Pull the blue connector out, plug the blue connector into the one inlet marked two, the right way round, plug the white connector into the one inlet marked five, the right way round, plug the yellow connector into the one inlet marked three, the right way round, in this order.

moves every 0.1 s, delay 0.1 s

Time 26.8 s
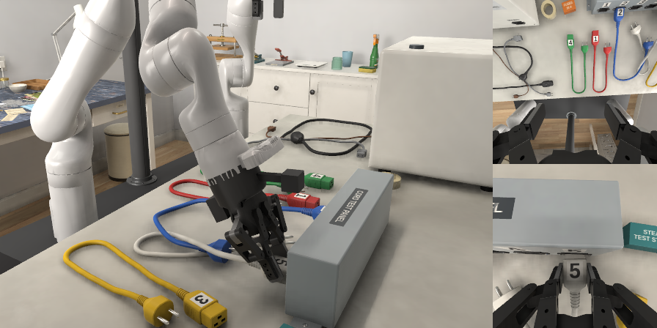C520 R514590391545587479456500410033e466471468 L513510504500600500448500415085e502464574

R511496496499503498500
R512496498499507497500
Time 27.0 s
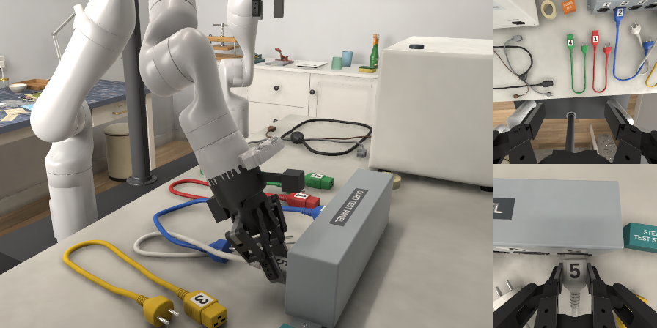C520 R514590391545587478456500410033e466471468 L513510504500600500448500415085e502464574

R513496498499505497500e505502509
R513495497
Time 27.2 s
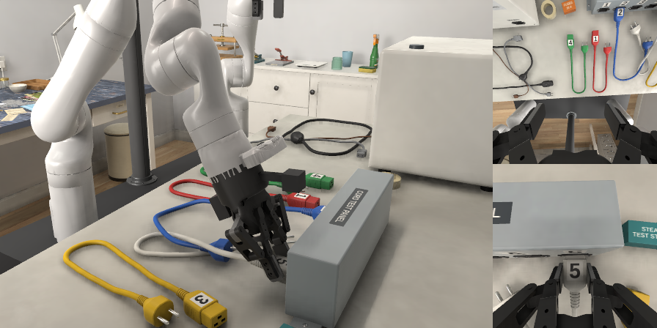C520 R514590392543587475450500413033e466471470 L513510504500600500448500415085e502464574

R514495495499498498500
R515496493499496497500
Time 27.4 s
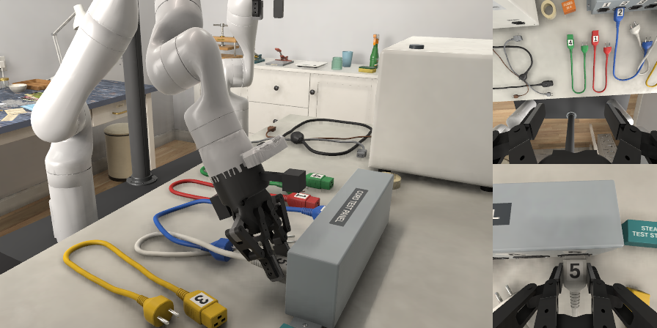C520 R514590392543587475450500413033e467471472 L513510504500600500448500415085e502464574

R516496492
hold
